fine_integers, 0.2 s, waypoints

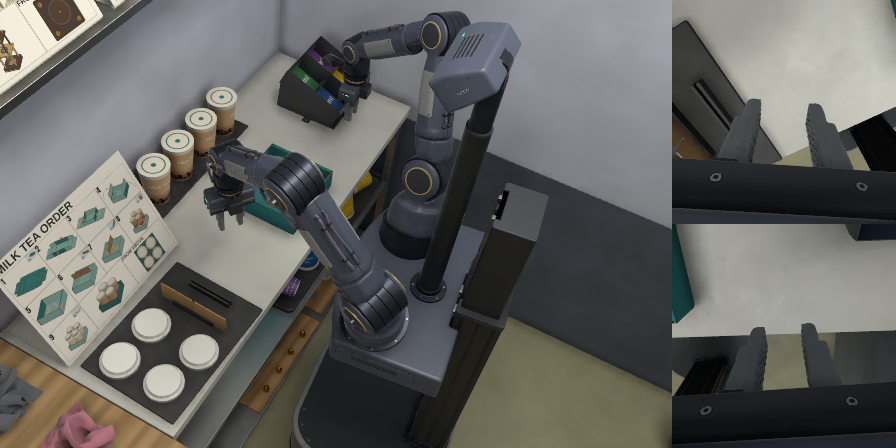R 340 -437 167, 0 -1 -100, -6 -100 1, 27. L 470 54 159, 0 0 -100, -67 -74 0, 36. Base. Camera -65 1069 1564, 16 -61 -77, -93 -36 9
33997,-43680,16694,31309,-1012,-71,2741,47044,5372,15888,29291,-11275,-8,3617,0,0,0

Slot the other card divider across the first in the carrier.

33995,-43664,16704,31302,-1010,-72,2741,47222,9443,15984,30211,-8673,-42,3617,-13,2,1
